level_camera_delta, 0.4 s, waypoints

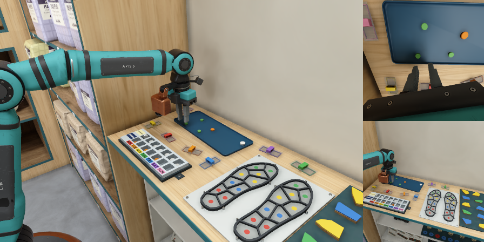R -26 476 946, 0 100 0, 72 0 -69, 23. Camera 523, -3 46 89, 100 7 0

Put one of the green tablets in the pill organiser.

R511511526500498499500
